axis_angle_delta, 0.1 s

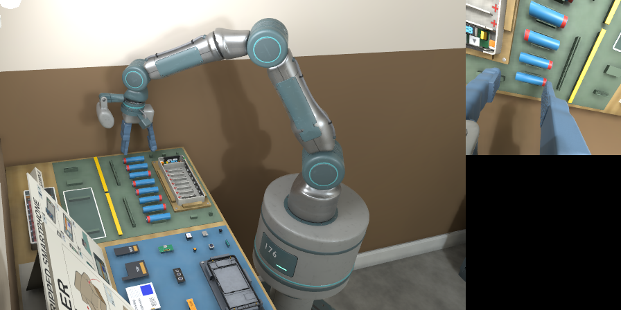R 418 -447 52, 11 -4 -99, 92 -37 12, 71. Base. Camera 1198 658 958, -63 -55 -55, -71 69 13

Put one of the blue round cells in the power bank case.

position: 1.0 -0.3 -2.3; rotation: -0.72 -0.69 -0.08 0.2
base: 0.0 0.0 0.0
